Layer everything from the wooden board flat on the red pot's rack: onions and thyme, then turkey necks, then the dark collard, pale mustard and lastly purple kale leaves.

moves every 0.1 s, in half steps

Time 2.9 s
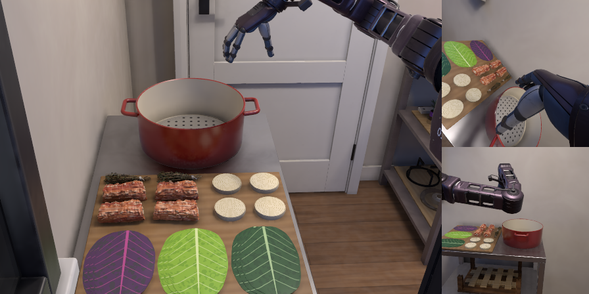C533 R518609516500600500405500468081t513490603i518589604m503590605r489590602l476588586e595596545

R500500497
hold
Ri501500500r500491501l500498501
Rm501500500r500464495l502480506
Ri502500500m502500500r502446473l505455497
Rr502455456l506448474
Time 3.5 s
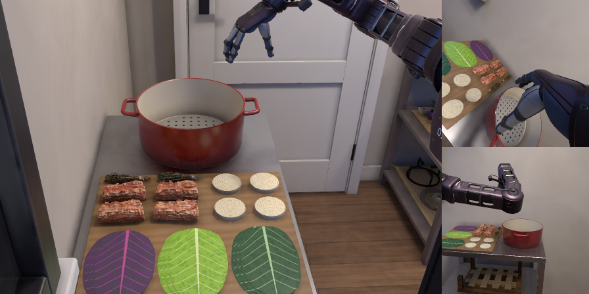C533 R518609516500600500405500468081t513490603i519589604m504590605r489555597l478567591e595596545

Rl504466460
Rr501496480l502488467
Rl500499487
Rr500501496l500500496
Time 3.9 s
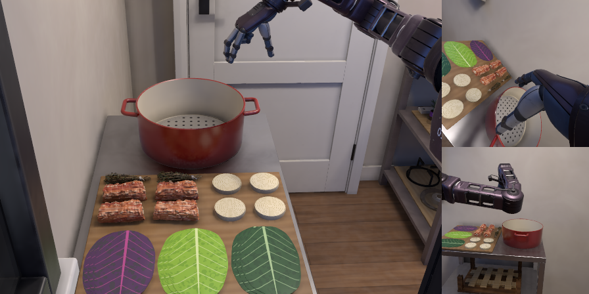C533 R518609516500600500405500468081t513489603i520589604m505590605r492533559l482532552e595596545

R500498497r500501496l500501498
Rl500501498e499500501
hold
R500502497e499504501
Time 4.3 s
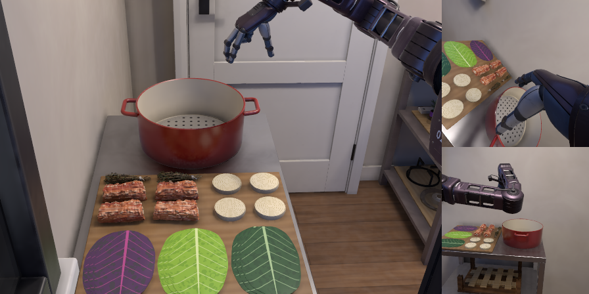C533 R518609516500600500405500468081t513489603i520589604m505590605r492534555l482533550e595596545

hold
R500500497
hold
hold
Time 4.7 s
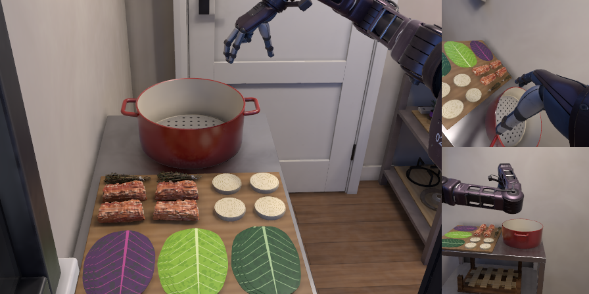C533 R518609516500600500405500468081t513489603i520589604m505590605r492534555l482533550e595596545

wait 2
R500502497
R497504494497498500500
R497506492e496510499
R497508489496496499500e496514499
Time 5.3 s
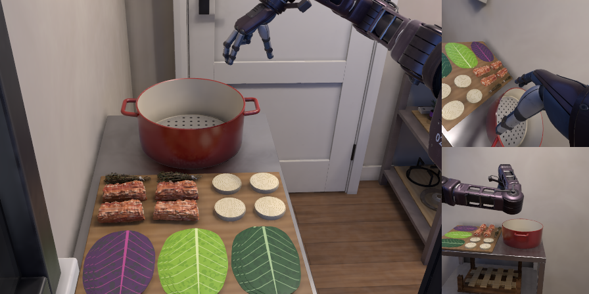C533 R518610515500600498406499467081t513489603i520589604m505590605r492534555l482533550e595597545

R495512485493496499500e491514497
R492516482493494499500e490520496
R491518478492494500500e486520495
R489518473490492499500e486524495
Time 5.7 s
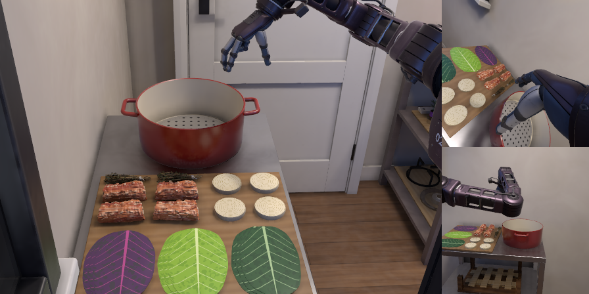C533 R516613511501600493407498463081t513489603i520589604m505590605r492534555l482533550e593600544

R488520469489490498500e481526494
R485520464487488499500e477526492
R485522458487486499500e476528491
R483520454487486499500e476528491
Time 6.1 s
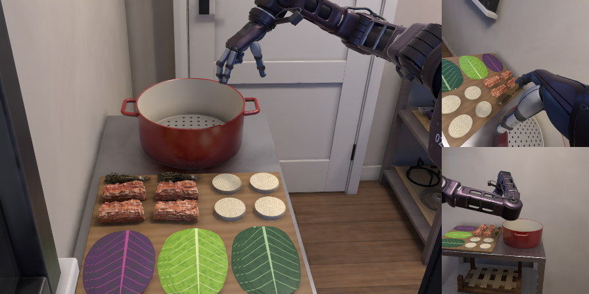C533 R514618504503599485410496456081t513489603i520589604m505590605r492534555l482533550e589605543

R483518448487484499500e470528488
R481518444487482499500e464526486
R481516438487480502500e461526483
R480512434487480502500e458522483
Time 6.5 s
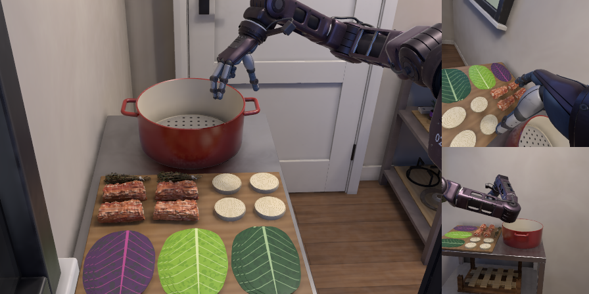C533 R510621493506597477417492445081t513489603i520589604m505590605r492534555l482533550e582610540

R479508431490478502500e454516482
R481504430490476502500e451514479
R482502428492476503500e453514477
R484500427493476502500e450508478
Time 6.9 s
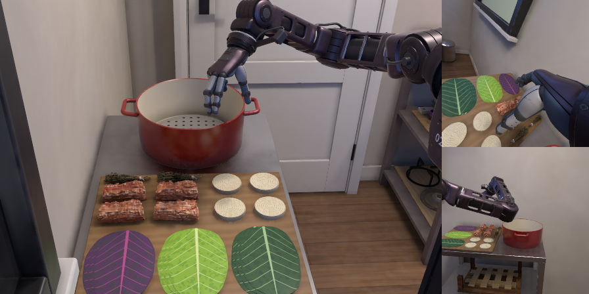C533 R507622481508596472425488435081t513489603i520589604m505590605r492534555l482533550e572613536

R486496427496476504500e450500478
R488492431499476504500e450492478
R489490432499476504500e453490477
R491490437500478506500e454484479
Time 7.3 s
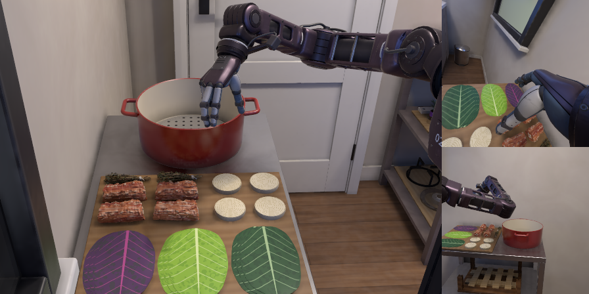C533 R504621466511596473439485422081t513489603i520589604m505590605r492534555l482533550e562611532

R492488441503478506500e457476482
R494488448504480507500e461472483
R494486453506482505500e466470484
R494486459507484507500e468462487
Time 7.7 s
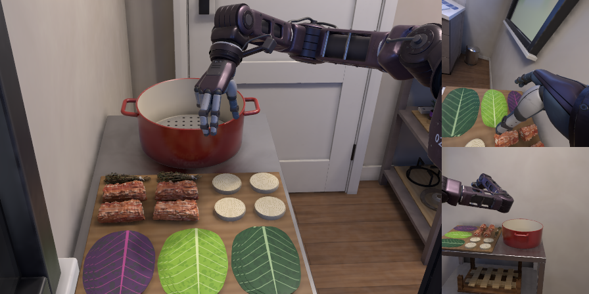C533 R503618456511597478451486414081t513489603i520589604m505590605r492534555l482533550e554606528

R495486465507484507500e473462488
R495488473510486507500e477462489
R495488479510488507500e480462489
R495488485510492507500e486458495
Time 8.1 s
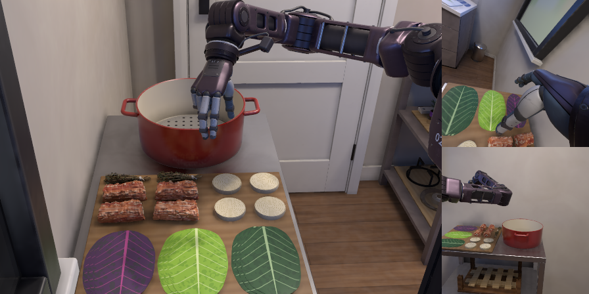C533 R501616452508599485460490409081t513489603i520589604m505590605r492534555l482533550e548599525

R494488489510494507500e489462495
R494490495510494507500e491462497
R494490497509494505500e494462500
R494490500509496505500e497468500
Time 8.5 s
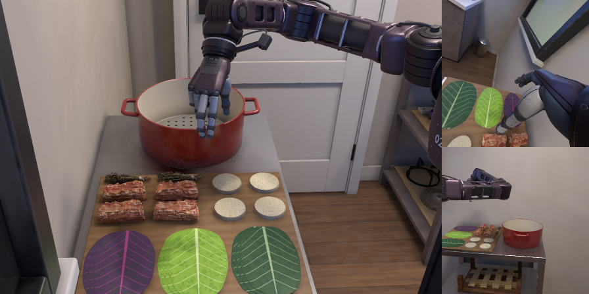C533 R499614451504600492463494407081t513489603i520589604m505590605r492534555l482533550e546591524

R494490503507498504500
R496492504507500504500
R495494506507500504500
R496492504507500504500
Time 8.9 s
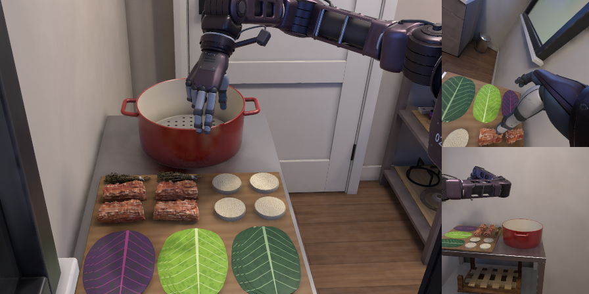C533 R498613452502600497464498407081t513489603i520589604m505590605r492534555l482533550e546588524

R497494506506500503500
R499496504504500501500
R499496504503500503500
hold
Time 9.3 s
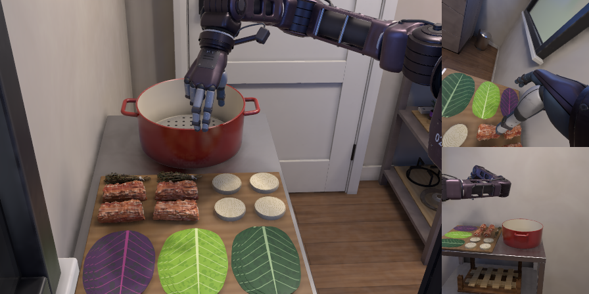C533 R497612454500600500464500407081t513489603i520589604m505590605r492534555l482533550e545588523

hold
R501498499
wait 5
R503498497
R504498496
hold
hold
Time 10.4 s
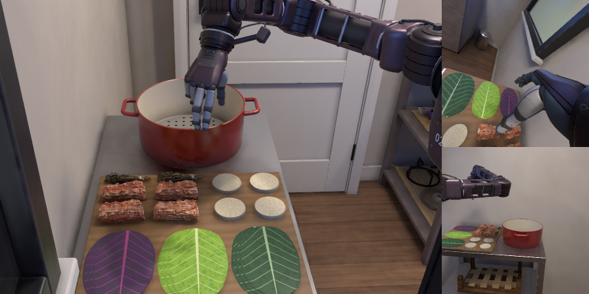C533 R497612453500600500464500407081t513489603i520589604m505590605r492534555l482533550e545588523

hold
B500500497
B502498487
B504495471
R501500501 B505492455
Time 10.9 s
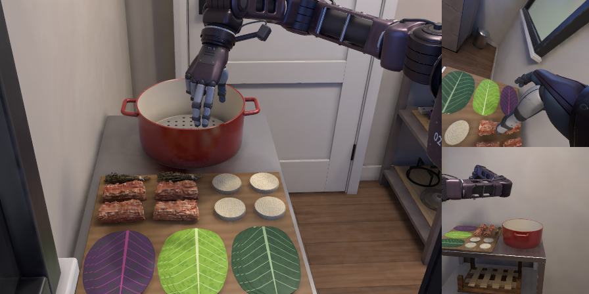C533 R497612457500600500462500408081t513489603i520589604m505590605r492534555l482533550e548588527

B506490442
B507488433
B508488431
B508488433
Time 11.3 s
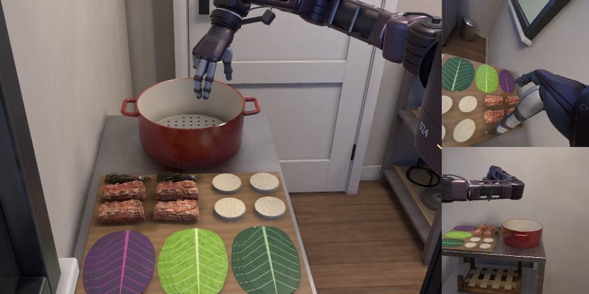C533 R499612483500600500446500416081t513489603i520589604m505590605r492534555l482533550e562588544

B507490440
B505491451
B504494466
B502497484
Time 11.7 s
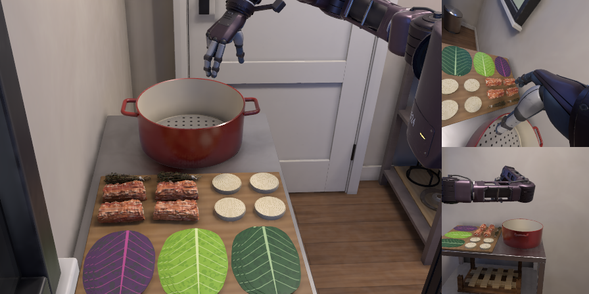C533 R505612508500600499433499426081t513489603i520589604m505590605r492534555l482533550e575588556

hold
hold
hold
hold
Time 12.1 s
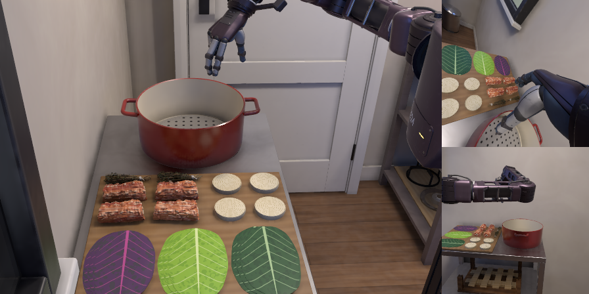C533 R506612509500600500432500427081t513489603i520589604m505590605r492534555l482533550e576588556

hold
hold
hold
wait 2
R501498499e500506500
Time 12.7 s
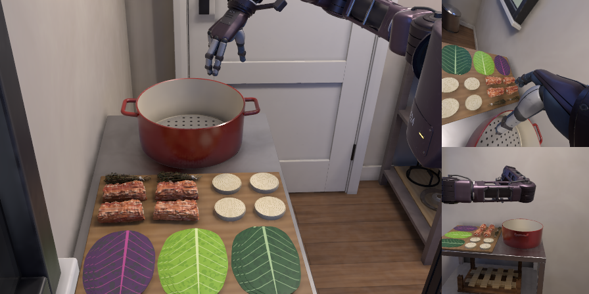C533 R506612509500600500432500427081t513489603i520589604m505590605r492534555l482533550e576588556

Re497512500
Re497518497
R500496497e493522496
Re490528496
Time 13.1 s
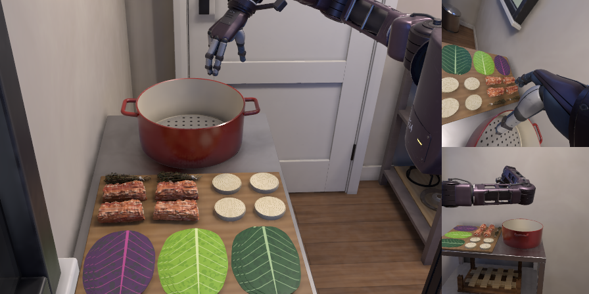C533 R506612509500600500432500427081t513489603i520589604m505590605r492534555l482533550e575591556

Re493524496
Re491524495
Re490530493
Re490528493
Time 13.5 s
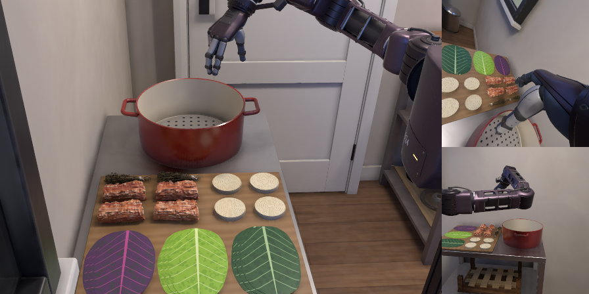C533 R506612509500600500432500427081t513489603i520589604m505590605r492534555l482533550e573596555

Re496516496
R500500497e500506497
Re503502497
hold
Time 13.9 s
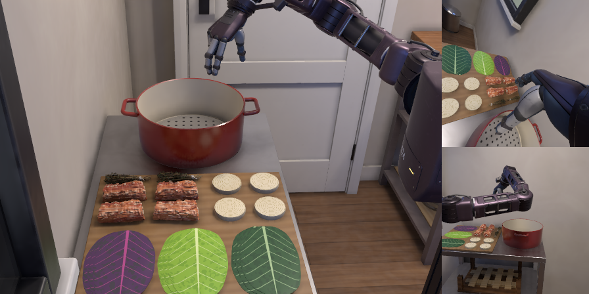C533 R506612509500600500432500427081t513489603i520589604m505590605r492534555l482533550e572598554

R503500497e501502499
hold
hold
hold
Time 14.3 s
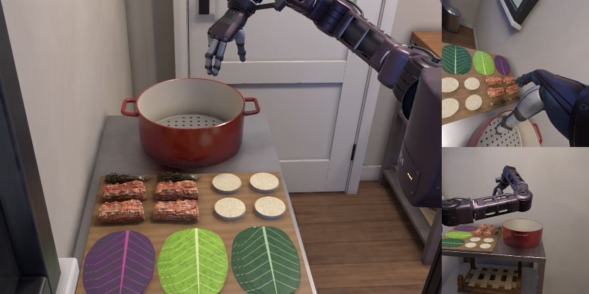C533 R506612509500600500432500427081t513489603i520589604m505590605r492534555l482533550e572598553

R510524493500496500500
R521552487500494500500
R532580481500490500500e539528520
R537594478500488500500
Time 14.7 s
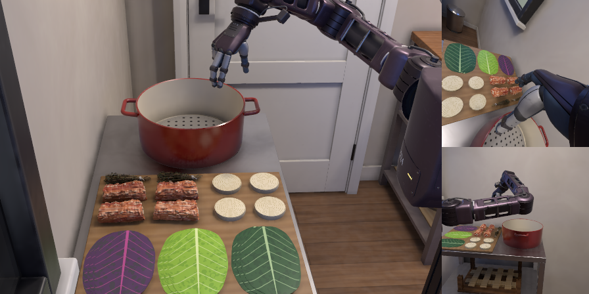C533 R509621507500600500435500424081t513489603i520589604m505590605r492534555l482533550e576602556

R542602476500486500500
R542604476500486500500
R540604475500486500500
R540602475500486500500
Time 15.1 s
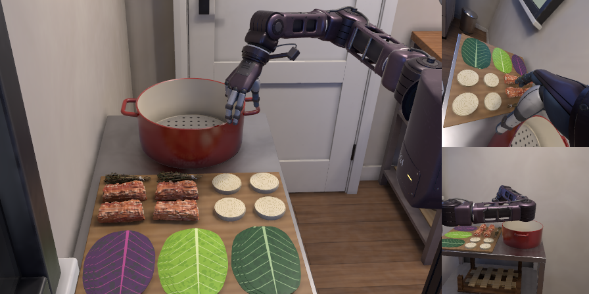C533 R516639503500600500441500419081t513489603i520589604m505590605r492534555l482533550e583608559

R540602475500486500500
R540604475500486500500
R539600476500488500500
R539596476500488500500
